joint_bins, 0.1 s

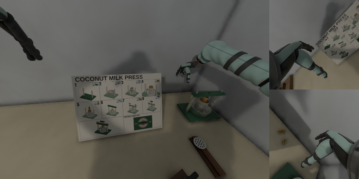R joints 106 82 -75 69 116 -77 29, 669 -426 213, 0 -4 -100, 100 8 -1, 61, tips 13 -11 103, 13 89 104, 5 36 63. L joints 157 77 -84 111 147 -116 107, 426 146 391, 0 0 -100, -100 0 0, 81, tips 13 10 103, 18 -89 104, 3 -90 105. Torso joints 131. Base. Camera 237 -20 453, 80 -20 -57, -20 -98 6

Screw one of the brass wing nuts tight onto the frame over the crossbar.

128 128 128 128 128 128 128 193 128 129 128 128 128 128 128 128 128 128 128 128 128 128 128 128 255 128 128 128 128 128 128 128 128 128 128 128 128 128
